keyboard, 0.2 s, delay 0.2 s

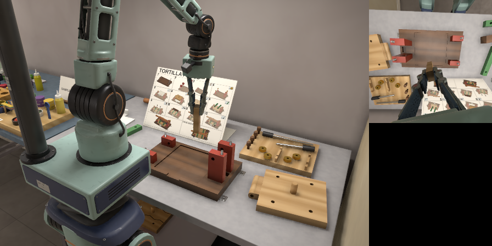R 44 424 945, -1 100 1, -97 -1 26, 18. Base. Camera 1500, 0 45 89, 100 0 0

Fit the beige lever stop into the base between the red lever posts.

> d27 r9 s36 e5 x17
